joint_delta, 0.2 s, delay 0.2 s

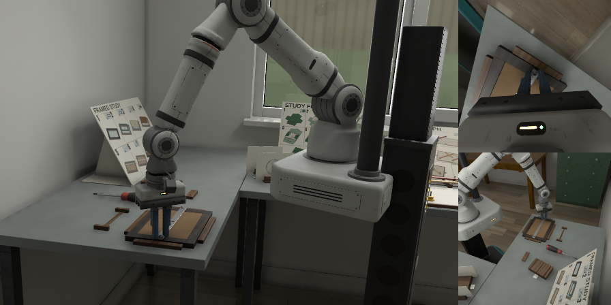R joints -59 50 105 -1 26 91, 326 446 29, 0 -1 -100, 51 86 -1, 15. Torso joints 489. Base. Camera -292 1182 450, 50 -84 -22, -85 -52 5

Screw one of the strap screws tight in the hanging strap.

R499501501499498270485
